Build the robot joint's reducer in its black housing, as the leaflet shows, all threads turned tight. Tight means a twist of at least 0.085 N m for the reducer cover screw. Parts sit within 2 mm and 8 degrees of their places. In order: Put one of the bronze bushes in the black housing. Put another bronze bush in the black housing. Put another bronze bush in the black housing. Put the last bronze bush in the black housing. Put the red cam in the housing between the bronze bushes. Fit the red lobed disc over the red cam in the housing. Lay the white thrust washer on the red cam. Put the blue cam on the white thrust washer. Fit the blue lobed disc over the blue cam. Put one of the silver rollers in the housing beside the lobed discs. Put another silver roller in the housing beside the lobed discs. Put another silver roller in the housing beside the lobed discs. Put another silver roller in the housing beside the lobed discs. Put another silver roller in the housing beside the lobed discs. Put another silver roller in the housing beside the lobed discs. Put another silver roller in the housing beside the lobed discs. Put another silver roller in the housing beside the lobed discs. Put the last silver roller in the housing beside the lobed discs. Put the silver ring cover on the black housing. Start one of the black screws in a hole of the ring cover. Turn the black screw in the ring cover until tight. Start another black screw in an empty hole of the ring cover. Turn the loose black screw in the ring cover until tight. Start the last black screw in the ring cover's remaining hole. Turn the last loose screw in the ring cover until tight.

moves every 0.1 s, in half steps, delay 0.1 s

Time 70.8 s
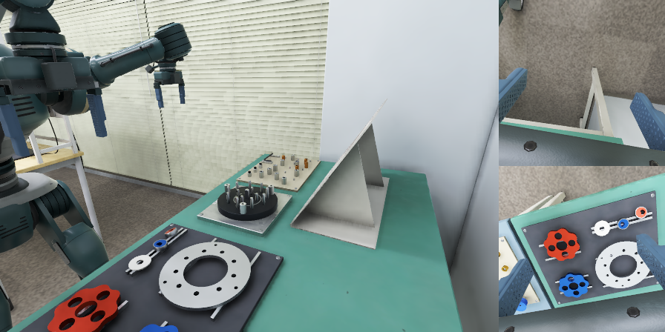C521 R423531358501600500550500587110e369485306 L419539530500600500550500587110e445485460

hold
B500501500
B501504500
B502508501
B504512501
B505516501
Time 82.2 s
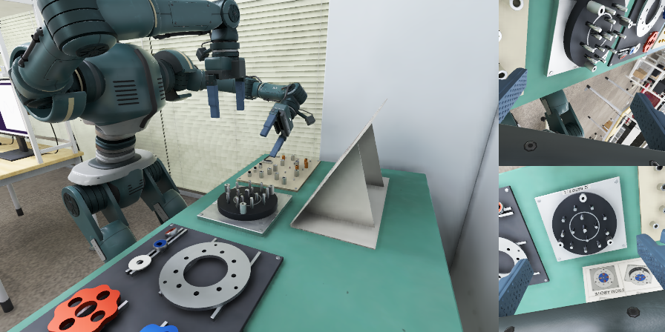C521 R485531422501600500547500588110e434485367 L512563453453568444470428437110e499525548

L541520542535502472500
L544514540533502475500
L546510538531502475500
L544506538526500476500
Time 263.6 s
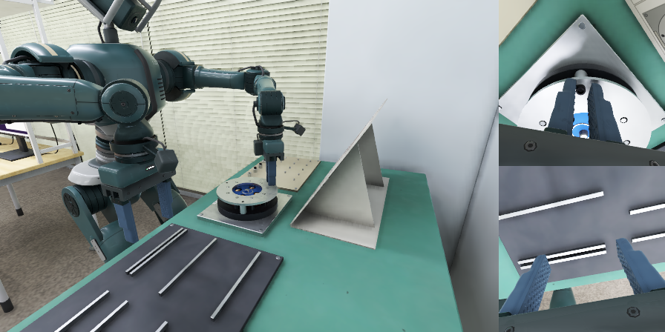C521 R453569353500600500454500411070e379507337 L510580422500600500521500402014e506516496

L500500500500384500500
L500500500500384500500e500496500
L500500500500392500500
L498500500500430500500
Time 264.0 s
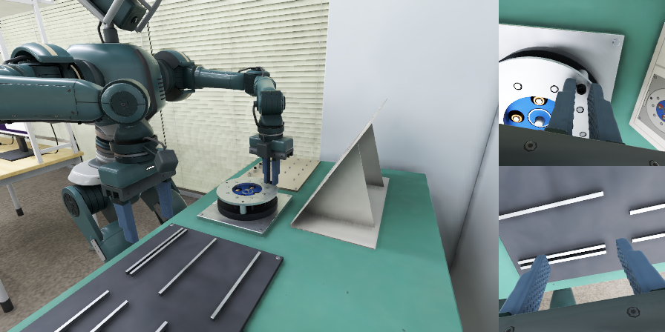C521 R453569353500600500454500411070e379507337 L511580422500600500586500450014e506516497

hold
hold
hold
L500500500500546500485
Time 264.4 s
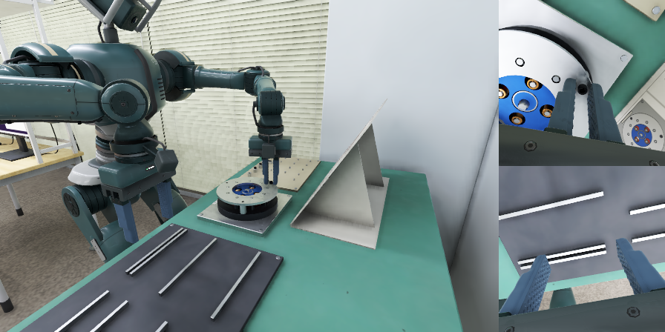C521 R453569353500600500454500411070e379507337 L510580422500600500598500478014e506516496

L500500500500592500500
L500500500500614502500
L500500500500616500500
L500500500500616500500
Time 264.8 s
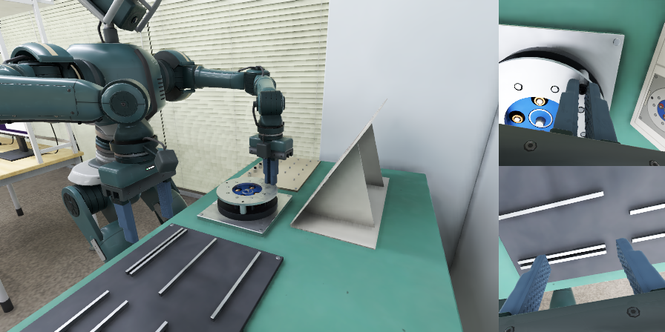C521 R453569353500600500454500411070e379507337 L510580422499600500574500432008e506516497

L502500500500616500500
L502500498500614500500
L502500498500616500500
L502500498500616500500
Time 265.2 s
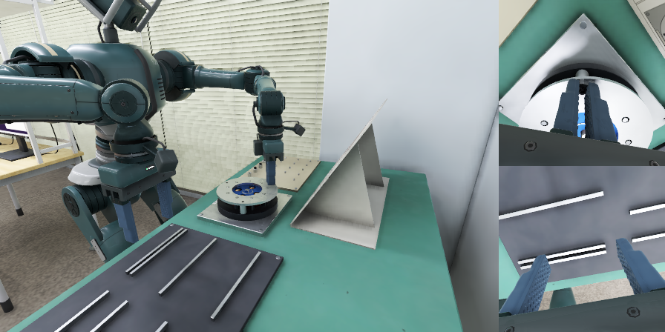C521 R453569353500600500454500411070e379507337 L510580422499600500500500400008e506516497

L500500498498616500500
L500500498498614500500
L501500496498616500500
L501500496500616500500
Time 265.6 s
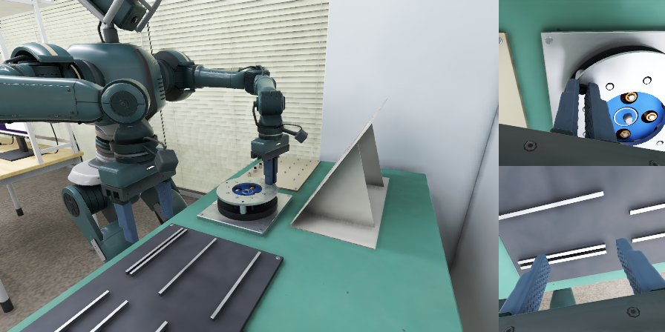C521 R453569353500600500454500411070e379507337 L510580423500600500426500433008e506515497

L501500496500618500500
L501500496498616502500
L499500496498616502500
L499500496498616502500
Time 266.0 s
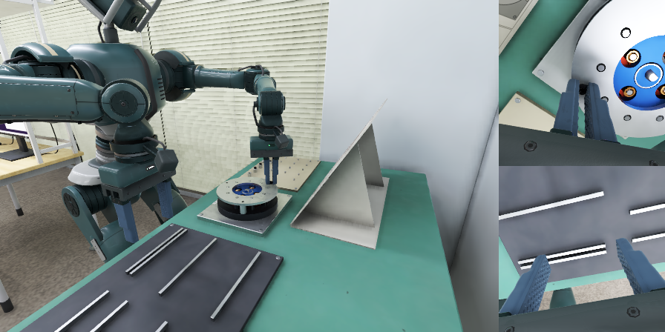C521 R453569353500600500454500411070e379507337 L511580423500600501400500500008e506515497

L499500496498616500500
L499500496498616500500
L499500496500616502500
L496500497500616502500
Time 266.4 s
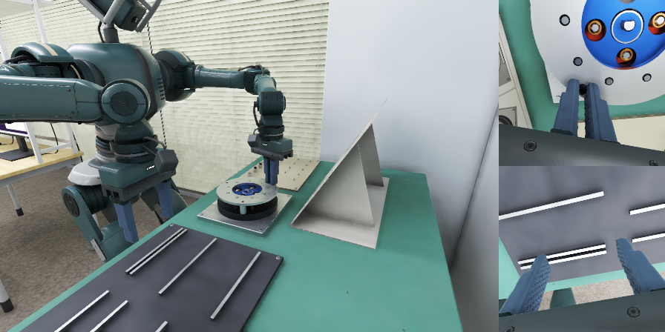C521 R453569353500600500454500411070e379507337 L511580422500600500440500580008e506515497

L496500497500616502500
L496500497500616500500
L496500497500618500500
L496500497500616502500
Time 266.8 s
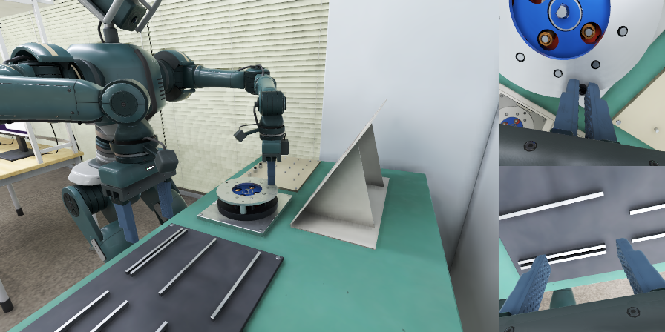C521 R453569353500600500454500411070e379507337 L511580422500600500519500598008e506515496

L496500499500614502500
L498500500500616502500
L498500500500602502510
L498500500500524500507e500490498
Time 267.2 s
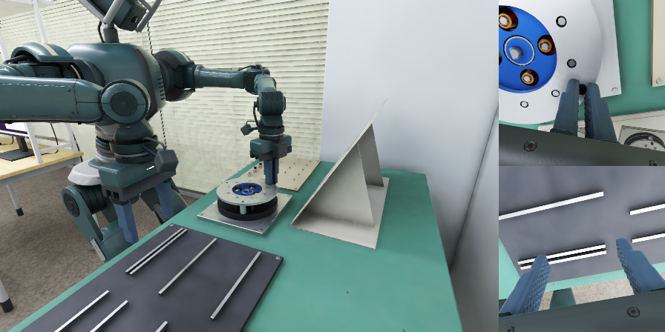C521 R453569353500600500454500411070e379507337 L511580422500600500585500552008e506515496

L500500500500440500500
L500500500500394500500
L500500500500384500500
L500500500500384500500
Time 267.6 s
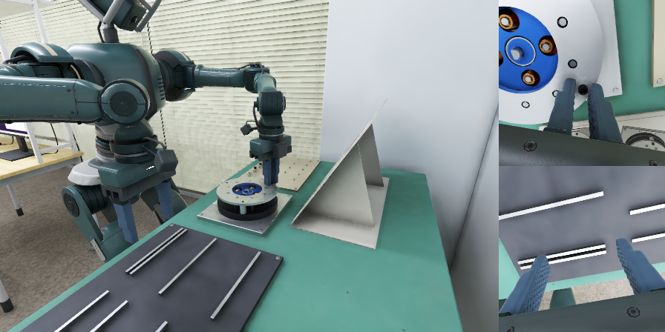C521 R453569353500600500454500411070e379507337 L510580422499600500573501569015e506514496

L500500500500384500500
L500500502500384500500
L500500500500384500500
L500500500500384500500
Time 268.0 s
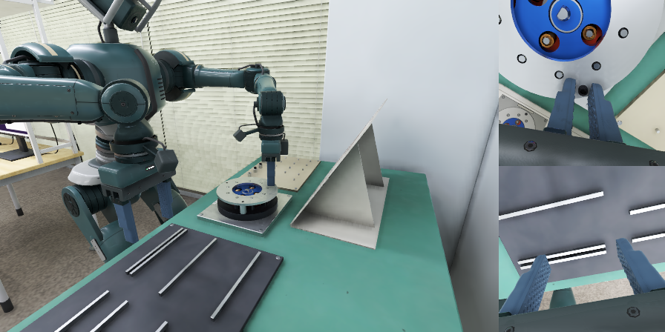C521 R453569353500600500454500411070e379507337 L510580422499600500499500600015e506514496

L500500500500384500500
L500500500500384500500
L500500500500384500500
L500500500500384500500
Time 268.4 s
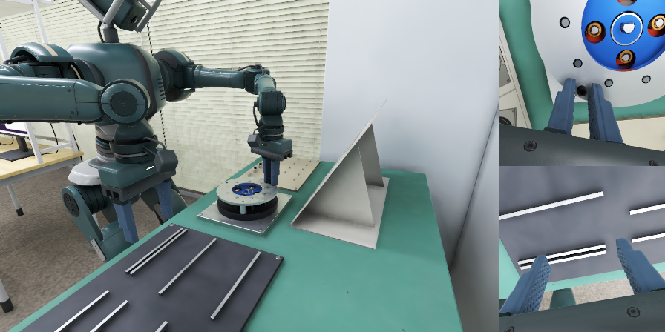C521 R453569353500600500454500411070e379507337 L510580422499600500425500566015e506515496

L500500500500384500500
L500500500500384500500
L500500500500384498500e500494498
L500500500502384500500
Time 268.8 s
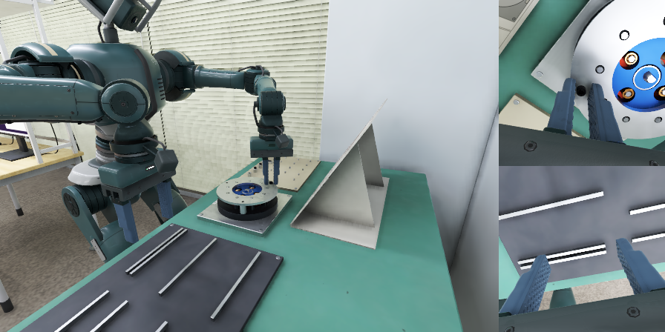C521 R453569353500600500454500411070e379507337 L510580422499600499401499489015e506516497

L500500500500384500500
L500500500500384500500
L500500500500384500500
L500500498500384500500
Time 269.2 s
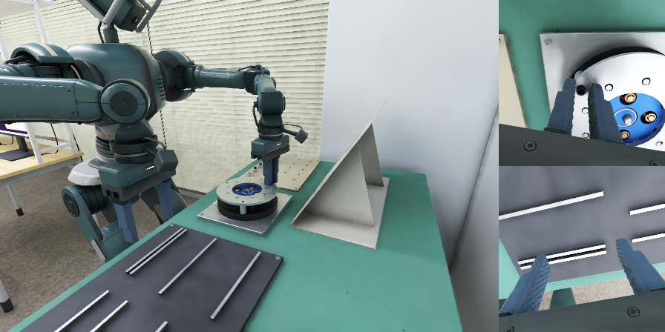C521 R453569353500600500454500411070e379507337 L510580422499600499433499426015e506515497

L500500500500384500500
L500500500502384500500
L500500500502384500500
L500500500500384500500
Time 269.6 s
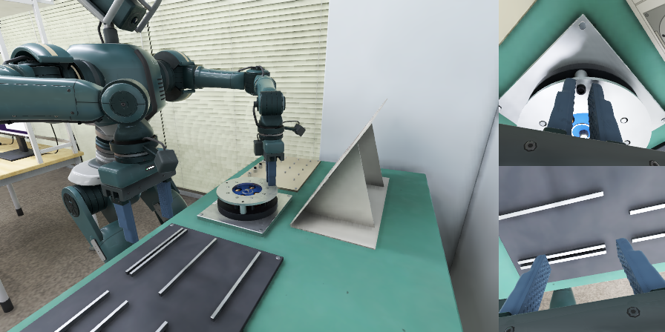C521 R453569353500600500454500411070e379507337 L510580422499600499511499401015e506516497

L500500500500392500500
L500500500500430500500
hold
L500500500500496500500
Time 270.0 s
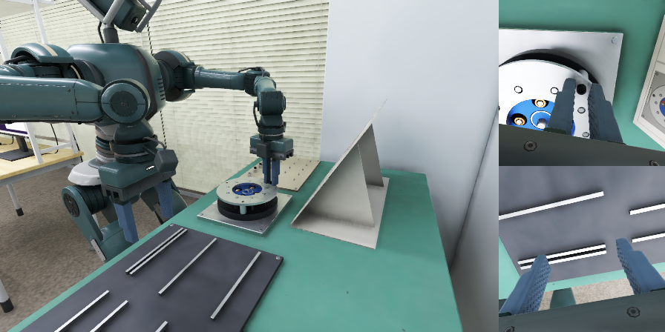C521 R453569353500600500454500411070e379507337 L511580422499600500579500439015e506517497

hold
L500500500500508500485
L500500500500544500500
L500500500500582500500
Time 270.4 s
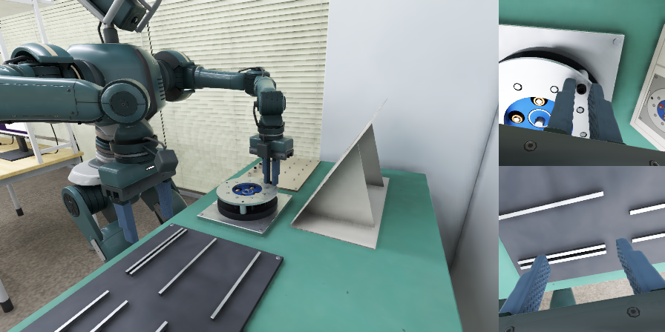C521 R453569353500600500454500411070e379507337 L511580422499600500579500439015e506517497

L500500500500604500500
L500500500500606500500
L502500498500606500500e500490500
L502500498500608500500
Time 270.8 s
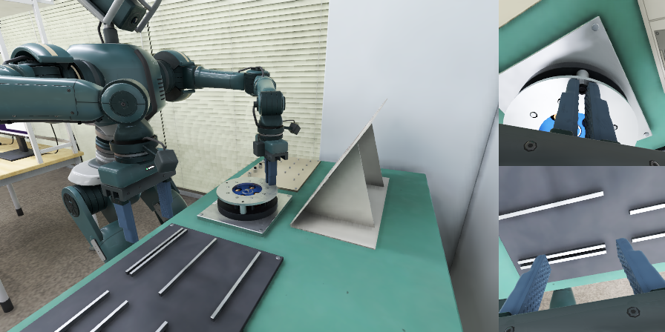C521 R453569353500600500454500411070e379507337 L510580422499600500525500403008e506516497

L502500498498608500500
L502500498498608500500
L500500498498608500500
L501500496498608500500
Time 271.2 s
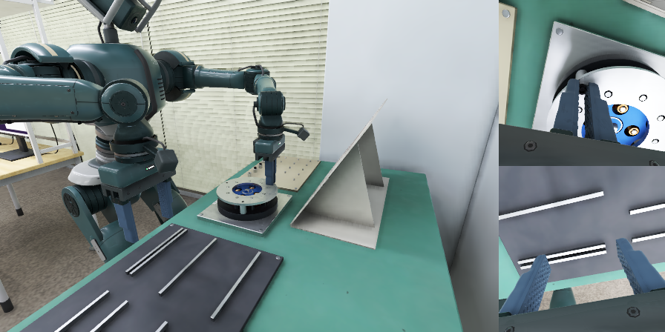C521 R453569353500600500454500411070e379507337 L510580422499600500451500413008e506515497

L501500496498608500500
L501500496498608500500
L501500496498610500500
L501500496498608502500
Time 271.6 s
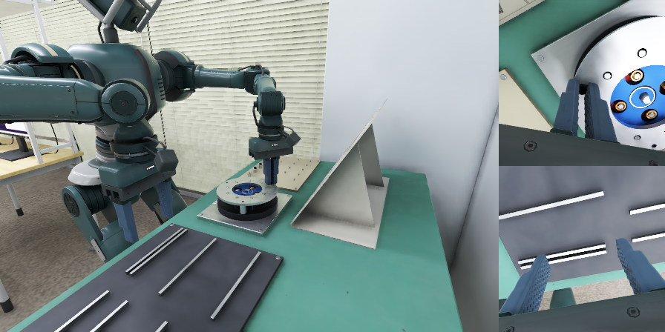C521 R453569353500600500454500411070e379507337 L510580423500600500404500472008e506515497

L499500496500608502500
L499500496500608500500
L499500496498608500500
L499500496498608502500
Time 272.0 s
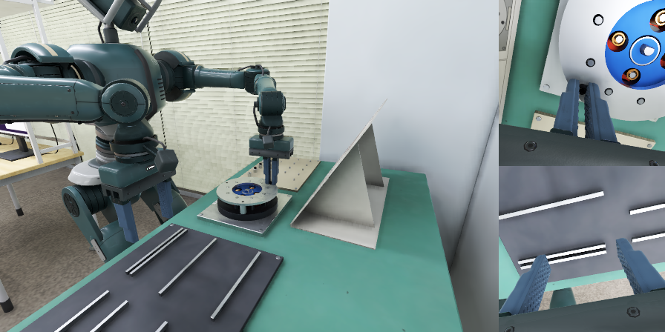C521 R453569353500600500454500411070e379507337 L511580423500600500412499548008e506515496

L499500496498608502500
L498500498500604500500
L500500500500500500500
hold
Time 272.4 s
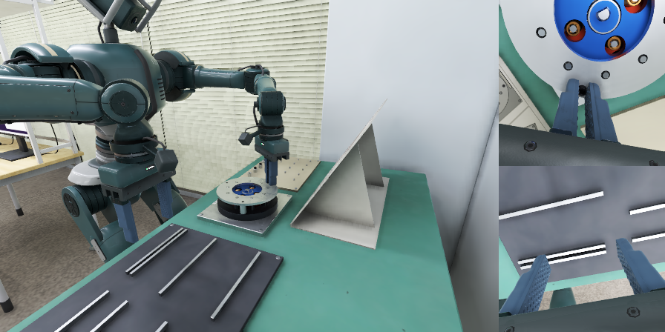C521 R453569353500600500454500411070e379507337 L510580422499600500460500592009e506515496

hold
hold
hold
L500500500500506500500
L500500500500542500500
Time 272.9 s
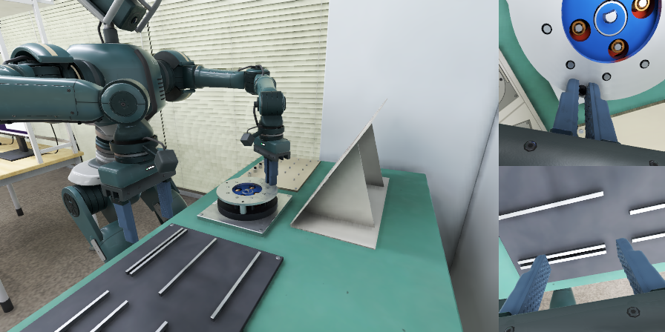C521 R453569353500600500454500411070e379507337 L510580422499600500452500588008e506515496

L500500500500582500500
L500500500500602500500
L500500500500604500500
L500500500500604500500
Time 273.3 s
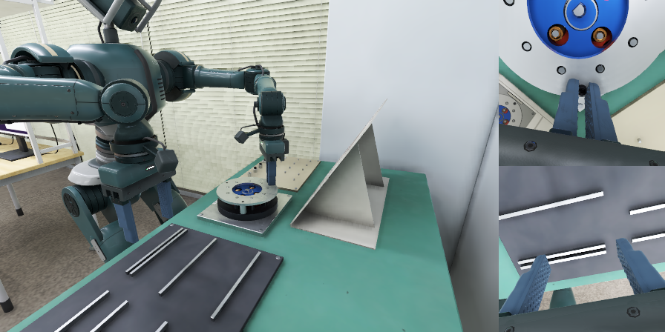C521 R453569353500600500454500411070e379507337 L511580422499600500498500600009e506515496

L500500500500600500500
L500500500500578502500
L500500500500550502500
L500500500500524500500
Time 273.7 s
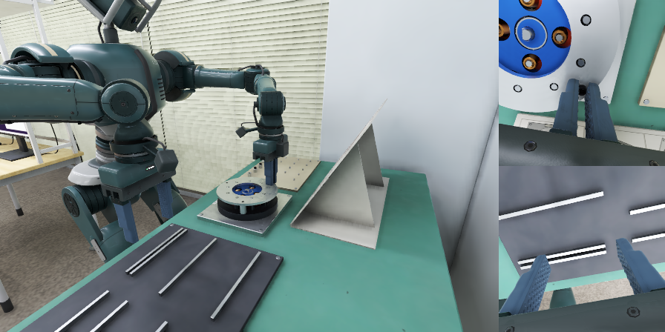C521 R453569353500600500454500411070e379507337 L511580422499600500560501580009e506515496

hold
hold
L500500500500500500510
L500500500500500500509
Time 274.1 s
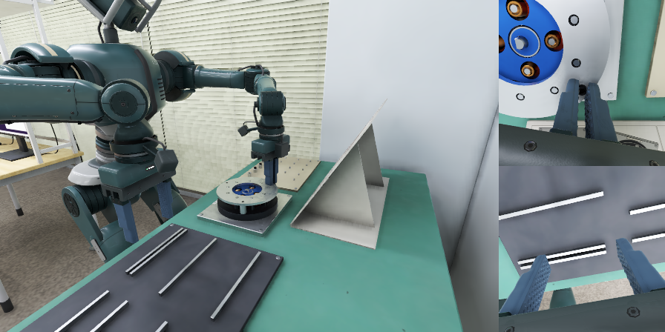C521 R453569353500600500454500411070e379507337 L511580422499600500568501573008e506515496

hold
hold
L500498500
L500492500
L499482504500496500500
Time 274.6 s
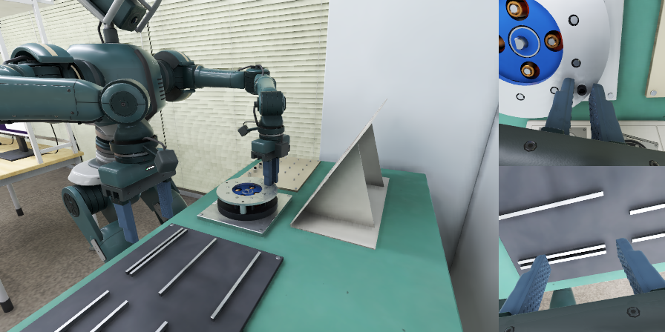C521 R453569353500600500454500411070e379507337 L511580422499600500568501573017e506515496

L496478526500478500500
L492478547500452500503
L491486553500422500500
L492494547500402500500
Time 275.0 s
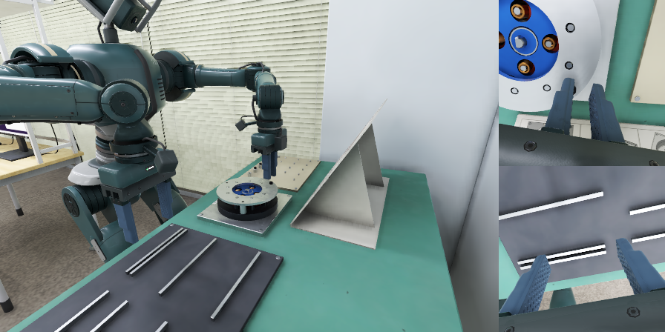C521 R453569353500600500454500411070e379507337 L510577426499600500560500580017e507513502

L493500541500390500500e505492543
L493500541500388500500
L491500553500386500500
L489500565500388502500
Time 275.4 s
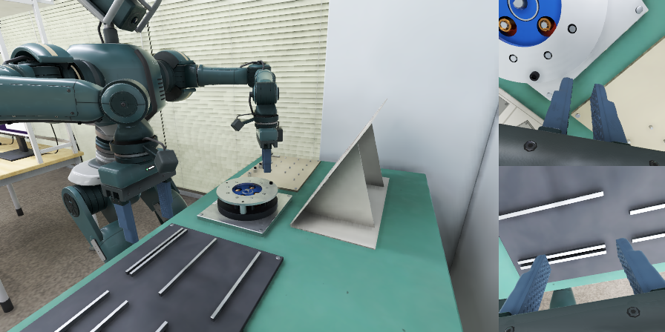C521 R453569353500600500454500411070e379507337 L508576437500600499484501599020e508511511

L489500565500386502500
L490500557502386502500
L491500551502386500500
L491500551502388500500e493496552
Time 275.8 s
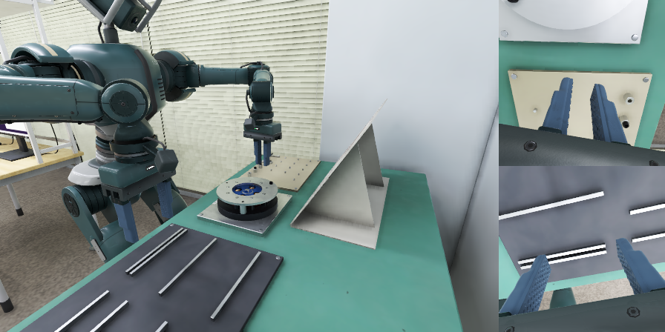C521 R453569353500600500454500411070e379507337 L506575449499600499417500556020e508512524

Re500500500 L490500559500388500500e488496559
L489500565500388500500e484496566
L490500555500388500500
L492504545502386502500
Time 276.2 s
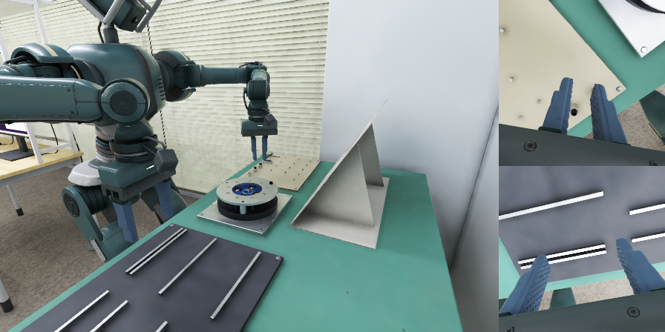C521 R453569353500600500454500411070e379507337 L504575461500600499402500479020e505511537

L492502543502386502500
L491508551502392500500
L491526553500416500500
L490544547500446500500
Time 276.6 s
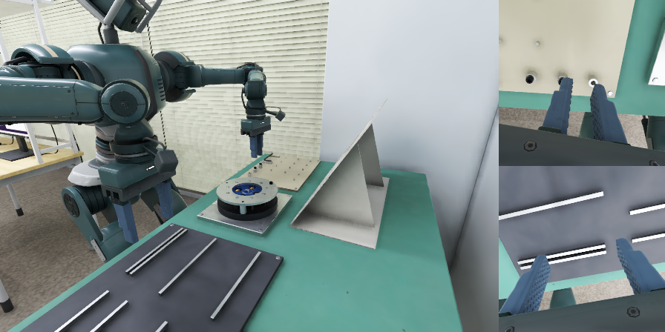C521 R453569353500600500454500411070e379507337 L502576470499600499440499420020e502513546

L495546530500474500500
L498536510
L500520502
hold
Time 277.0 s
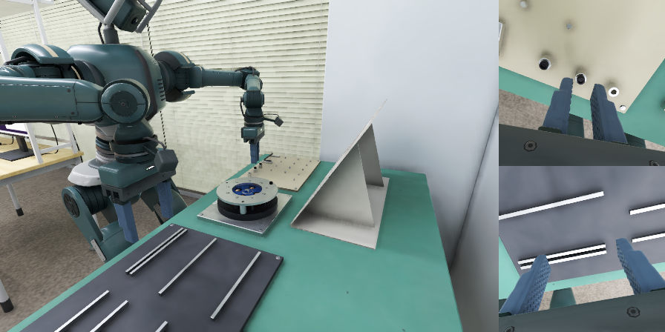C521 R453569353500600500454500411070e379507337 L501585478500600499471499404020e498516552

hold
hold
L500510500
L500518500e501502496
L500522502e501502494
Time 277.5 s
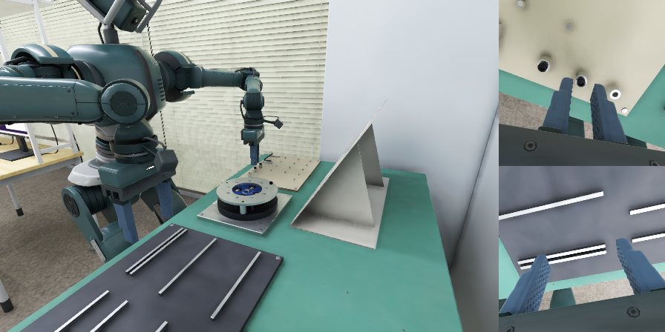C521 R453569353500600500454500411070e379507337 L501586478500600499471499404020e499517552

L500520500
L500514500
hold
hold
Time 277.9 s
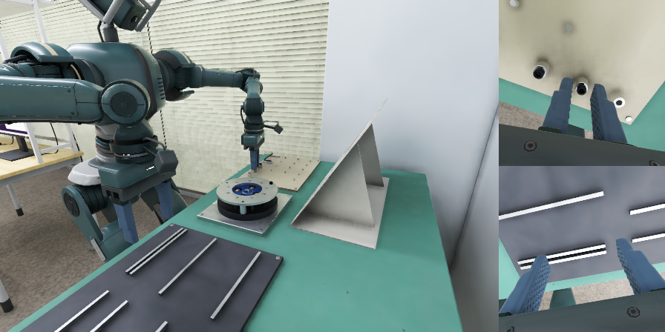C521 R453569353500600500454500411070e379507337 L501590478500600499470499404020e499517552

L500500500500500500479
hold
hold
hold
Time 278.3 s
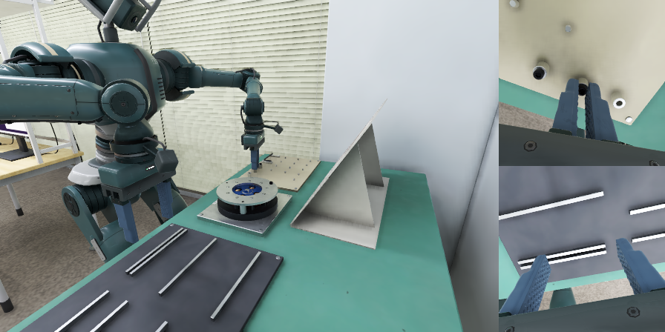C521 R453569353500600500454500411070e379507337 L501590478500600499470499404009e499517552

hold
hold
L498488500
L498472500
L501444496
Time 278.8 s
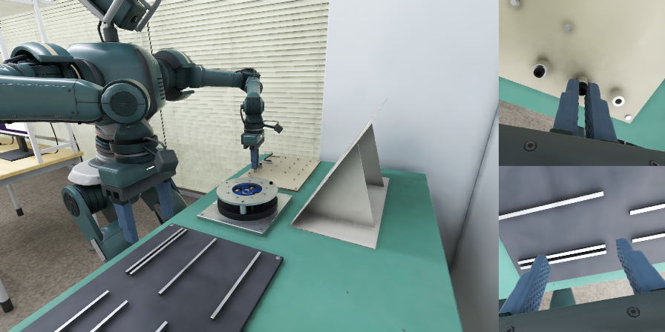C521 R453569353500600500454500411070e379507337 L501588478500600499470499404008e499517552

L500428488500498500500
L497438459502486500500
L492460432502474502500
L491482423502466502500e533492427
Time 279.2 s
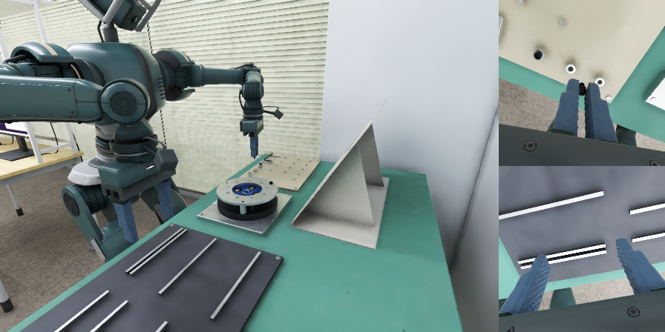C521 R453569353500600500454500411070e379507337 L500576473500600500477499403008e500513550

Re500500500 L490494429500464500500
L491498434500462498500
L491500434498462500500
L493504434498462500500
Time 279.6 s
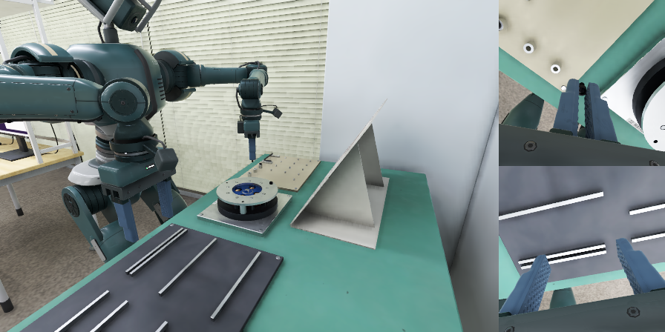C521 R453569353500600500454500411070e379506337 L498574458499600500503500400008e506512534

L494500432500462500500
L492498432500462500500
L492500432500460500500
L491500434498460500500
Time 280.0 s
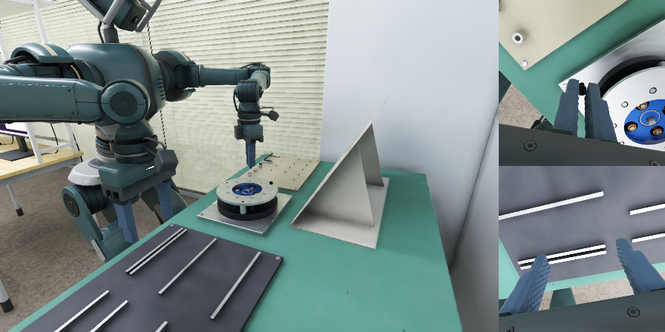C521 R453569353500600500454500411070e379507337 L497575445499600500527500404008e508513519

L491500434500462500500
L493500434500464500500
L492500432500462500500
L491500434498462498500
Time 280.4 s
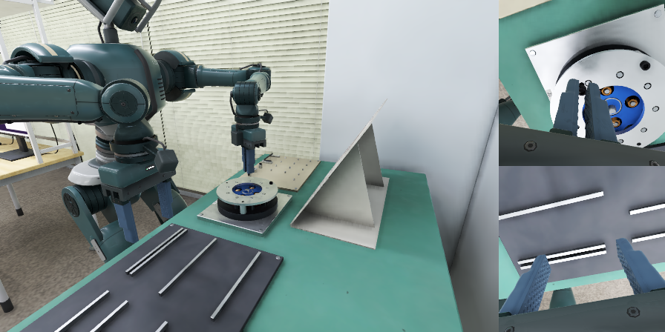C521 R453569353500600500454500411070e379507337 L495575430499600500555501417008e507514505

L491500434498462498500
L493500434500462500500
L493500434500462500500
L492500432500462500500
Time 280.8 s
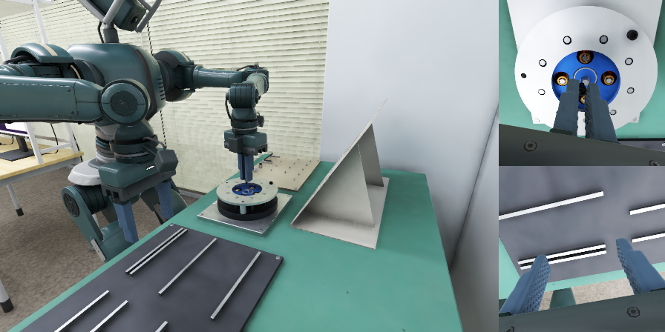C521 R453569353500600500454500411070e379507337 L493575416499600500576501435008e504515492

L491498434498462500500
L492500440498466500500
L495502446498472498500
L497506461500482498500
